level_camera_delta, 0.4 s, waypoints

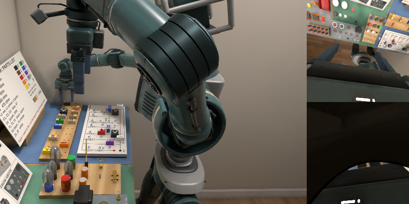R -419 665 1213, 0 100 0, 99 0 13, 48. L -139 222 519, 0 100 0, -13 0 99, 110. Base. Camera 724, 6 45 89, 99 -13 0

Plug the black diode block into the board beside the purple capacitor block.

R499522502500500500500 L500500500
